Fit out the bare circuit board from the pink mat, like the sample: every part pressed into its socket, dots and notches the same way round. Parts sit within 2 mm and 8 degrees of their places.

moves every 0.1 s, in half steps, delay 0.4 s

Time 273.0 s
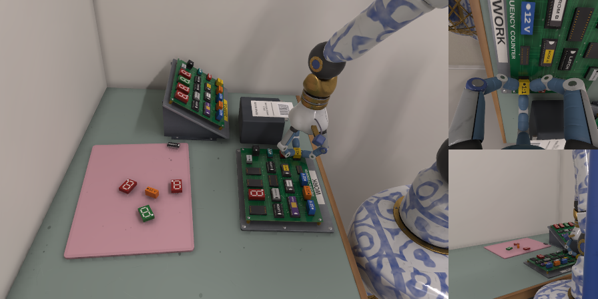C538 R552638425495600503411494545022t500484633i515511631m482511633e595516383

R498504501
R500504500
Rt500502499
hold
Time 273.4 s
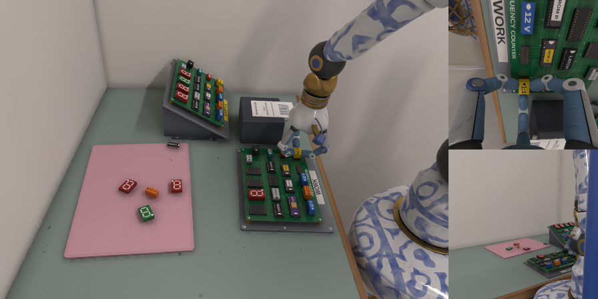C538 R552638425494600502411494545022t500484633i515511631m482511633e596516383

R500502500
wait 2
R500496500
R501492502498500501500
R501492502491498499500
R498494501483498499500
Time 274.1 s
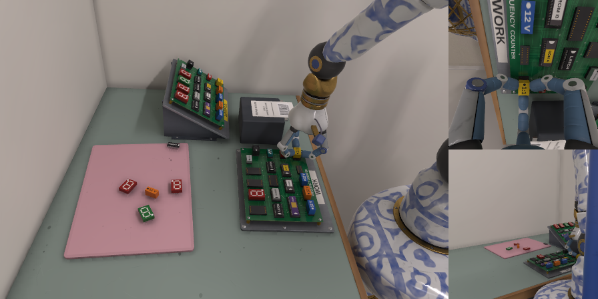C538 R552638425494600502411494545022t500484633i515512631m482511633e595516383

R498496501479498499500
R500498500477496499500
R500498500477496499500
R498498501477498501500
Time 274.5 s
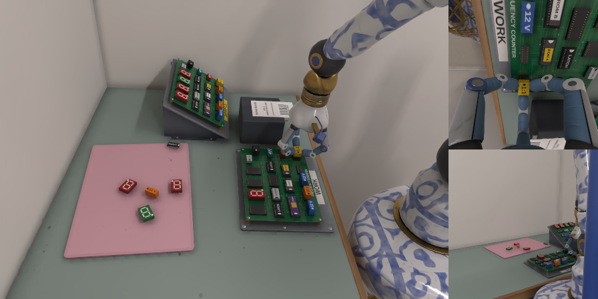C538 R552637426495600500411495545022t500483633i515511631m482511633e595516383

R498498501485498501500
R500500500
hold
hold
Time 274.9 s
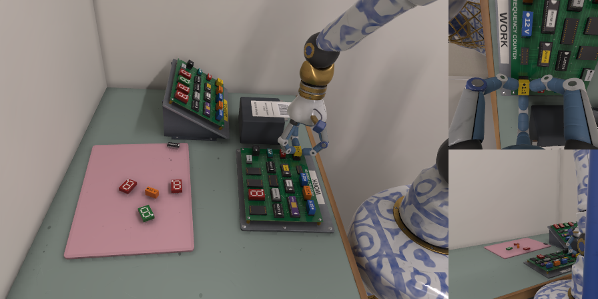C538 R552637425496598483410503542022t500483633i515511631m482511633e590518387

R502502499506502498500
R501506497511502496500
R499506498
R500504500504500499500
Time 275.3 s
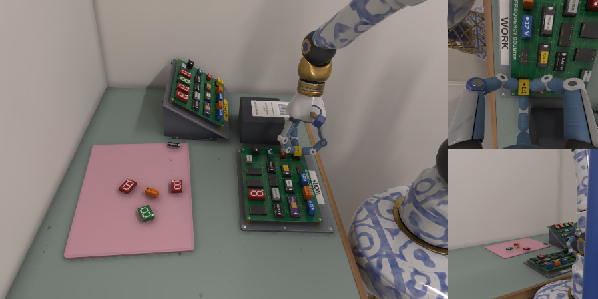C538 R552636425496597477409506541022t500483633i515511631m482511633e588520390

R501504502
R500504500
R500504500
R500504500
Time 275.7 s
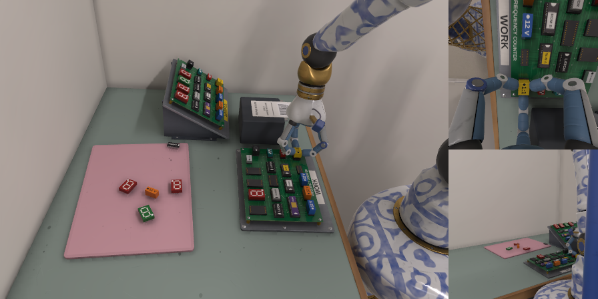C538 R552637425497598482410505542022t500483633i515511631m482511633e589519388

hold
hold
Rt500501499i499498499
R500500500t500501500i499500500
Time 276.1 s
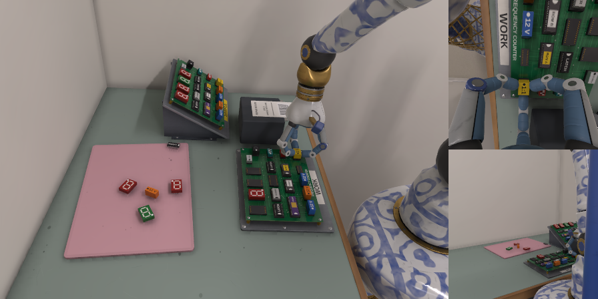C538 R552638425497598482410505542022t500483633i515511631m482511633e588519388

R498500501t500499500i501501500m499501500
Rt500498500i502501500m498501500
R498496501t500497500i503501500m497502500
R498492501502500499500i501500500m499500500
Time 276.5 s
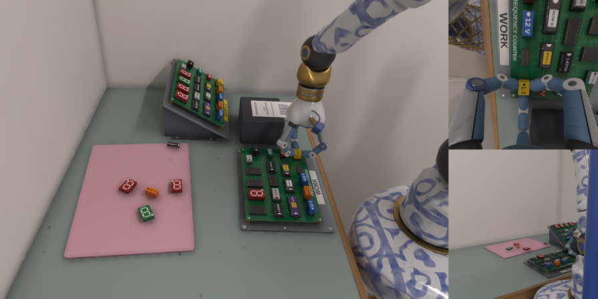C538 R552638425497598482410505542022t500483633i515511631m482511633e588519388

R500488500510500499500t500497500m501499500
R500488500520500496500t500497500i501499501m501499500
R499490498523500495500
R497490499524500496500i502499501
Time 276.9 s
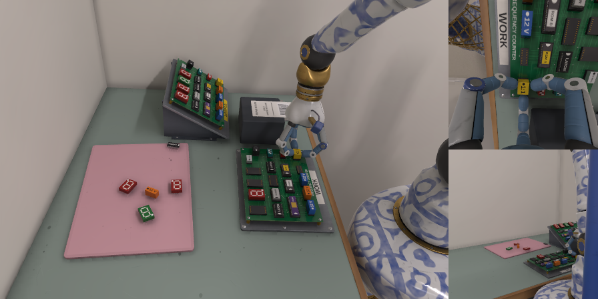C538 R552638425497598482410505542027t500481633i517512631m480512633e588519388

hold
hold
hold
hold
